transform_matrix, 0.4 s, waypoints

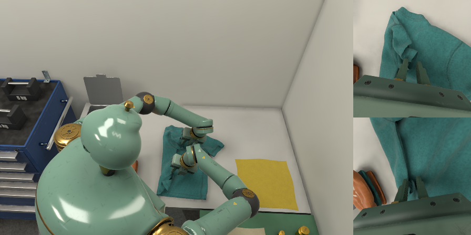R 391 85 40, -13 40 -91, 57 -72 -40, 22. L 539 170 38, -10 43 -90, 67 -63 -38, 22. Base. Camera -62 -407 1131, 46 49 -74, 72 -69 -1
right matrix: 0.813 0.567 -0.134 0.391 0.569 -0.721 0.396 0.085 0.129 -0.398 -0.908 0.040; gripper: 0.022
left matrix: 0.731 0.675 -0.102 0.539 0.644 -0.633 0.430 0.170 0.226 -0.380 -0.897 0.038; gripper: 0.022
base: 0.000 0.000 0.000

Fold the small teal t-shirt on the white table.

right matrix: 0.856 0.514 -0.051 0.407 0.516 -0.846 0.136 0.048 0.027 -0.142 -0.989 0.082; gripper: 0.025
left matrix: 0.838 0.478 0.266 0.568 0.415 -0.872 0.259 0.136 0.355 -0.106 -0.929 0.080; gripper: 0.025
